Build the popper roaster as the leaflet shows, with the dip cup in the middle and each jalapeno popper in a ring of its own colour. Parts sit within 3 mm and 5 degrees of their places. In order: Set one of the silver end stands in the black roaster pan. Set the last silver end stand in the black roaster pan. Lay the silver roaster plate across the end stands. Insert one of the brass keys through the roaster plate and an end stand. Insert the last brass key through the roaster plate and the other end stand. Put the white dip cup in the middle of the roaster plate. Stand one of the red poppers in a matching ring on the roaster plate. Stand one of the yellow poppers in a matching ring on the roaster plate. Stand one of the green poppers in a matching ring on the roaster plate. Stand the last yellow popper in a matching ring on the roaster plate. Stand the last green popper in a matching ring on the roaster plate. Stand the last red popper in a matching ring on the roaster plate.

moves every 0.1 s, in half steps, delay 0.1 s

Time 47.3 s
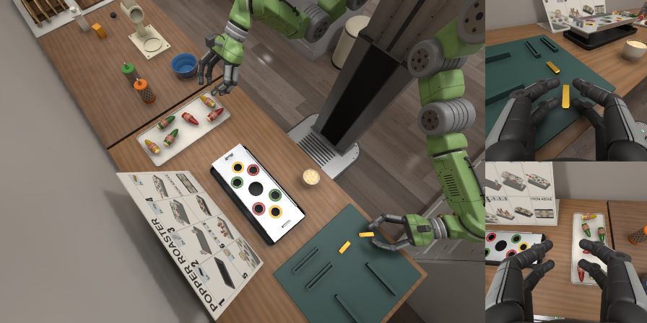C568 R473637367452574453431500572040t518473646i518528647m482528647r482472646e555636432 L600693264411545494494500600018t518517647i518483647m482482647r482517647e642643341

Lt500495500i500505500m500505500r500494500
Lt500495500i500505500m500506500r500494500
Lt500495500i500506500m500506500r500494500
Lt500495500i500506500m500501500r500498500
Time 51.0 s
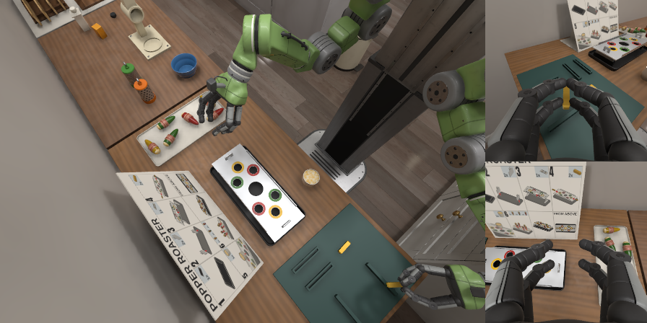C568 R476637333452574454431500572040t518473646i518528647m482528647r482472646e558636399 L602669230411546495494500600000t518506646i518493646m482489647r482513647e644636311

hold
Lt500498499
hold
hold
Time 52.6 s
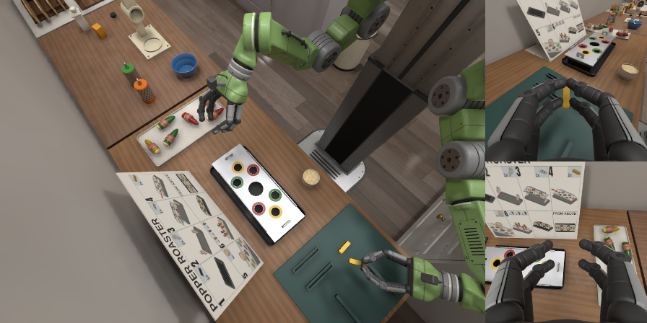C568 R476637334452574454431500572040t518473646i518528646m482528647r482472646e558636399 L577669243416546528531500595000t518507646i518493646m482489647r482513647e637634302

L421500538499534502500
L419500537499536502500
L419500537500536500500
L421500538500534500500
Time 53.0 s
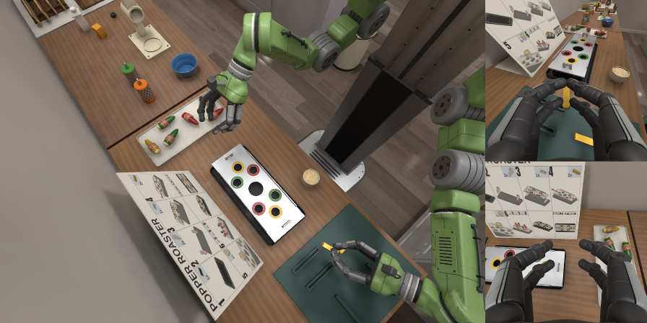C568 R476637334452574454431500572040t518473646i518528647m482528647r482472646e558636399 L559670252426545549556500583000t518507646i518493646m482489647r482513647e628632294

L423504538500532500500
L433512533498526499500
L448520525498518499500
L467520517500510500500
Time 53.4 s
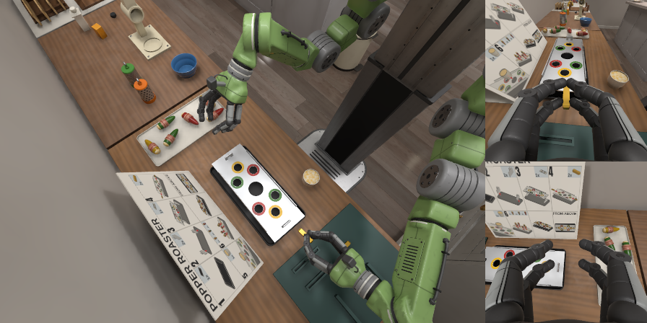C568 R476637334452574454431500572040t518473646i518528646m482528647r482472646e558636399 L543672260440545566574500567000t518507646i518493646m482489647r482513647e615628286

L484516512500504500500
Re498498499 L496508507e496520501
Re498496499 L499500502497500501500e499518502
hold
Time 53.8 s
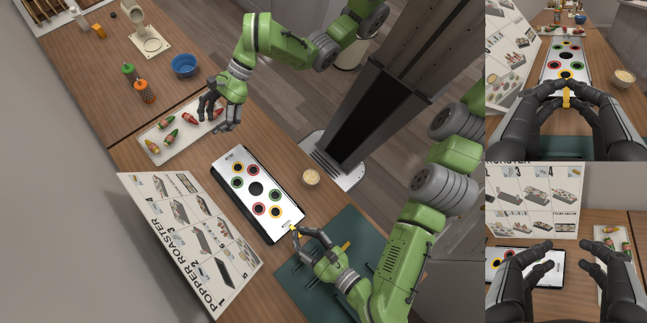C568 R476637334452574454431500572040t518473646i518528647m482528647r482472646e558636399 L538676262444545569578500563000t518507646i518493646m482489647r482513647e610629284

hold
hold
hold
L504498501
hold
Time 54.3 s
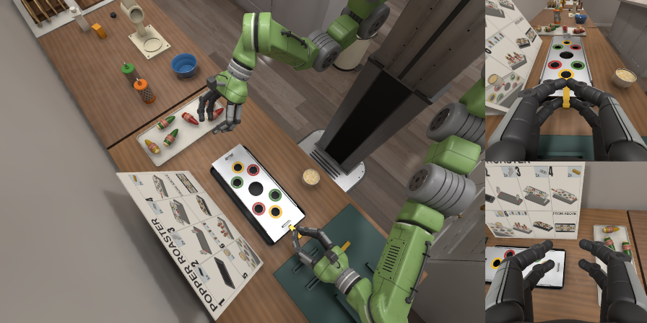C568 R476637334452574454431500572040t518473646i518528647m482528647r482472646e558636399 L537676262444546569578500563000t518507646i518493646m482489647r482513647e610630284

hold
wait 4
L501500503
L501506503
L499508502
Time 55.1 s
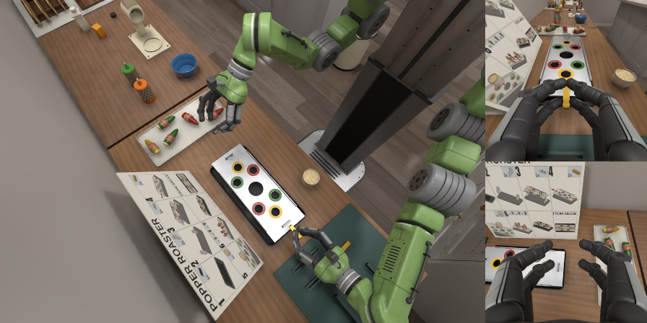C568 R476637334452574454431500572040t518473646i518528646m482528647r482472646e558636399 L538676262444546569578500563000t518507646i518493646m482489647r482513647e611630284

L499508502
L499508502
L499510504
L498508506
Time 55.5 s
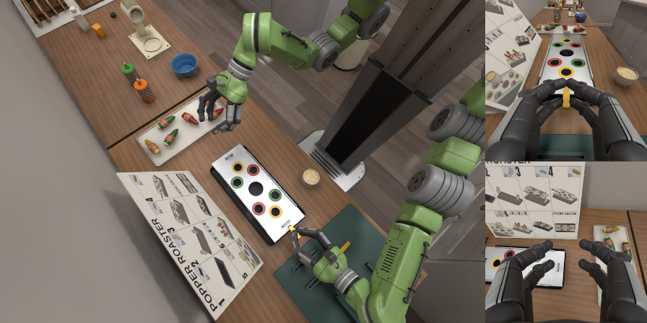C568 R476637334452574454431500572040t518473646i518528647m482528647r482472646e558636399 L537678262444546569578500563000t518507646i518493646m482489647r482513647e610631284

L498506508
L497506510499500502500
L495506509
L495502509
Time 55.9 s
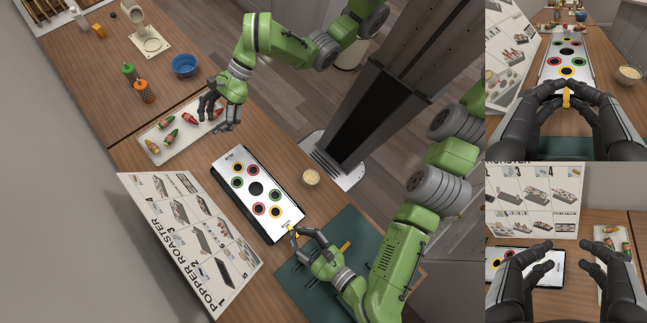C568 R476637334452574454431500572040t518473646i518528647m482528647r482472646e558636399 L537680263444546569578501563000t518507646i518493646m482489647r482513647e610632284

L495498509
L494498511
L494498513
L494498513
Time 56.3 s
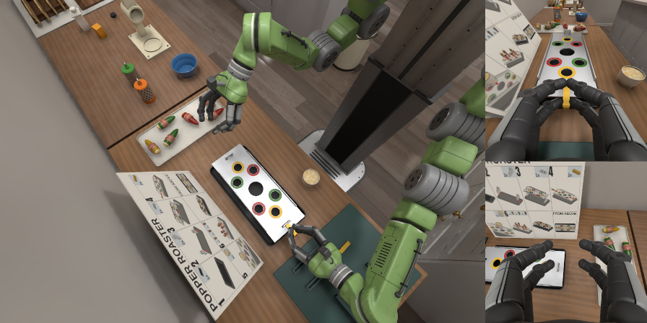C568 R476637334452574454431500572040t518473646i518528647m482528647r482472646e558636399 L535681264443545569578501563000t518507646i518493646m482489647r482513647e610633285

L494498511
L494498511
L494498511
L494498511
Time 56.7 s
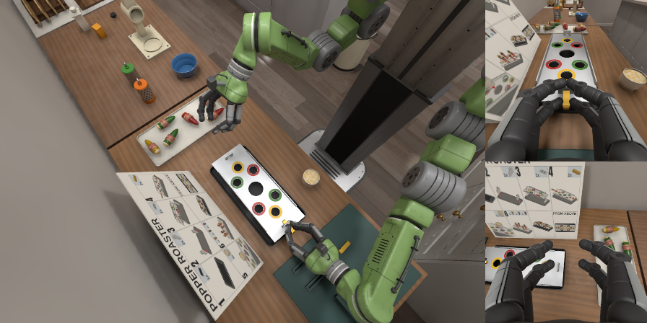C568 R476637334452574454431500572040t518473646i518528647m482528647r482472646e558636399 L534681267444545569578501563000t518507646i518493646m482489647r482513647e609634287

L494498511
L495498509
hold
hold
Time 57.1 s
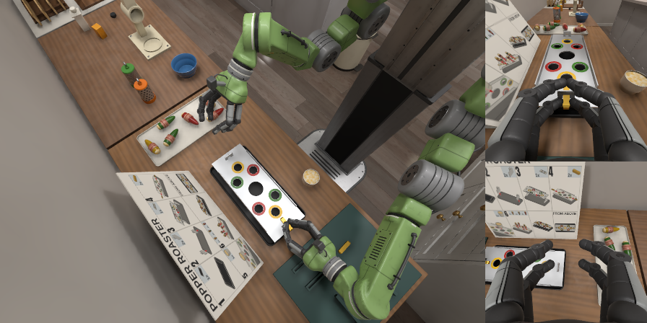C568 R476637334452574454431500572040t518473646i518528647m482528647r482472646e558636399 L532681268444545569578501563000t518507646i518493646m482489647r482513647e609634288

L501498503
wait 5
Lt500499499i500502499m500507497r500493497
Lt500504500i500496500m500501498r500498498
Lt500511501i500489501m500493499r500505499
Lt500514501i500486501m500490500r500508500
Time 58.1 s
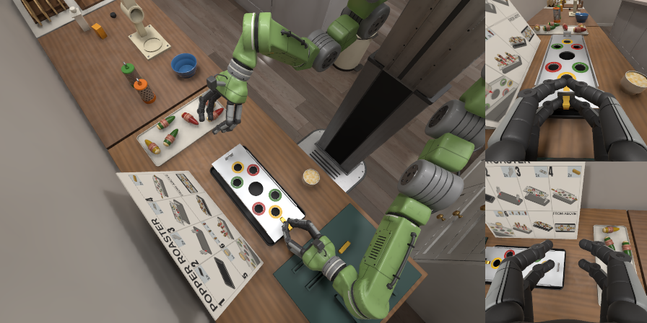C568 R476637334452574454431500572040t518473646i518528647m482528647r482472646e558636399 L532681269444545569578501563000t518508646i518493646m482488647r482513647e609634288

Lm500490500r500509500
Lm500494500r500505500
Li500497500m500498500
hold
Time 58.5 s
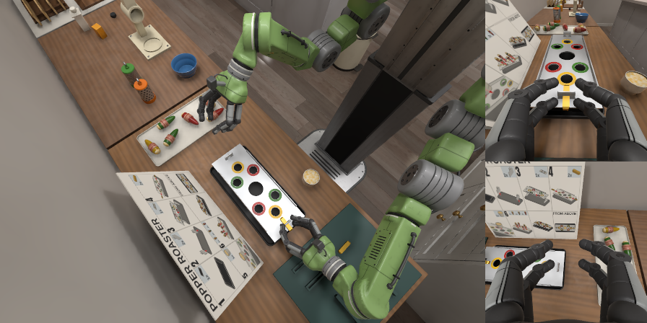C568 R476637334452574454431500572040t518473646i518528646m482528647r482472646e558636399 L532681269443545569578501563025t518521647i518480647m482479647r482521646e609634288

hold
hold
L501478503
L501456503
L501442503
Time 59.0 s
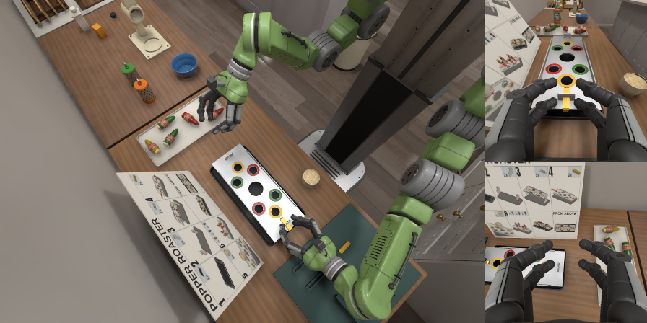C568 R476637334452574454431500572040t518473646i518528646m482528647r482472646e558636399 L532678268443545569578501563027t518522647i518478647m482478647r482521646e609633289

L501440503
L501452503
L501470503
L501486503
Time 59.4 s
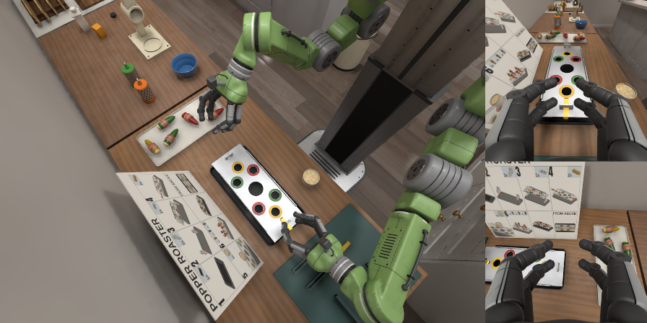C568 R476637335452574454431500572040t518473646i518528647m482528647r482472646e558636399 L532667269443546569578501563027t518522647i518478647m482478647r482521646e610629290

hold
hold
B500498502
B500490509
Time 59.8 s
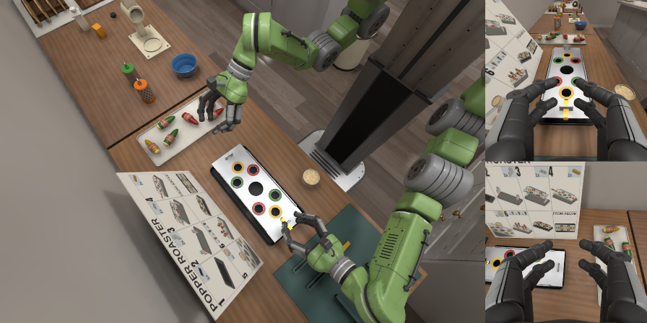C568 R476637334452574454431500572040t518473646i518528647m482528647r482472646e558636399 L532666269443545569578501563027t518522647i518478647m482478647r482521646e610628290

B501479518
B502467527
L494496511 B502458534
B502450540
